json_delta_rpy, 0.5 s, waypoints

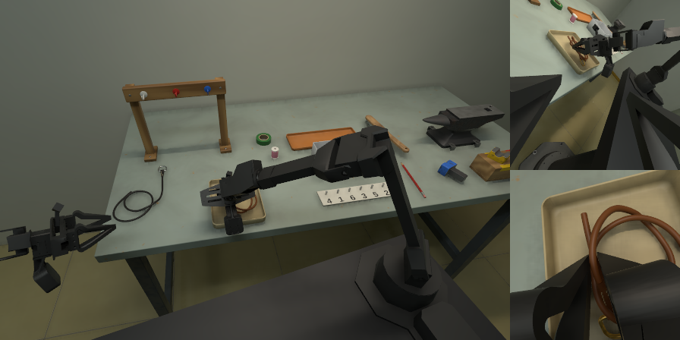R 463 -139 35, 59 -8 -80, -11 -99 2, 7. L 343 158 176, 19 -94 -29, -84 -31 44, 66. Camera -128 -27 693, 70 -24 -68, -33 -94 0

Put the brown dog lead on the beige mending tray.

{"right": {"position": {"x": 19.9, "y": 9.0, "z": -14.5}, "rotation": {"roll": 0.0, "pitch": 0.1, "yaw": 0.0}, "grip": 0.00}, "left": {"position": {"x": -0.1, "y": -0.2, "z": 0.1}, "rotation": {"roll": 0.1, "pitch": 0.0, "yaw": 0.0}}}
